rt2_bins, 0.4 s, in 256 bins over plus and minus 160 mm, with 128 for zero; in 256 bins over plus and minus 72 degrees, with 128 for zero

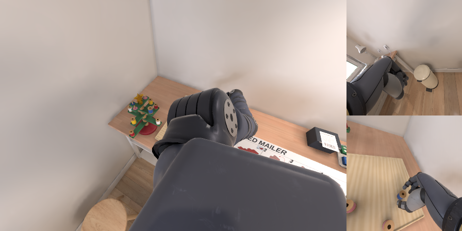R 32 -750 68, 16 14 -98, 68 -74 0, 22, tips 15 21 124, 16 73 126, 6 44 74, -10 40 66, -21 39 59. L 338 410 119, 23 12 -97, -88 -41 -26, 0, tips 21 -44 80, 18 -48 125, 6 -43 74, -10 -40 66, -22 -39 60. Base. Head -71 52. Camera 75 -72 785, 20 -58 -79, -95 -32 0

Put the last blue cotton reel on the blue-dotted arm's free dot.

0 130 118 107 128 128 128 197 128 128 128 128 128 128 128 128 128 128 128 128 128 128 128 128 128 128 128 128 128 255 128 128 128 128 128 128 128 128 128 128 128 128 128 128 128 128 128 128 128 128
